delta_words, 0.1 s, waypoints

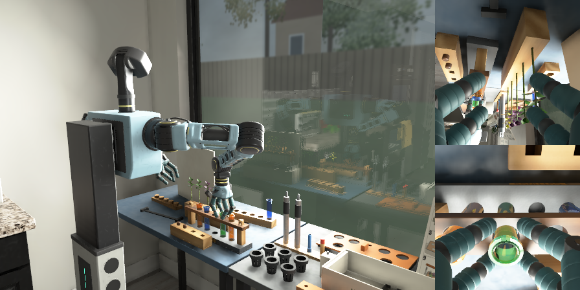R 12 549 1392, 0 100 3, -71 -2 70, 17, tips 19 -17 131, 19 16 131, -19 16 131, -19 -16 131. L -240 472 1684, 57 74 -35, 52 0 85, 39, tips 19 28 131, 19 -28 131, -19 -27 131, -19 27 131. Base. Camera 673, 0 18 98, 100 2 0

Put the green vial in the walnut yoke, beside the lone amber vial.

R up 30 open 8t500495500i500503500m500504500r500497500 L right 0 tipaway 0t500500501i500501500m500500500r500500500 B501501500
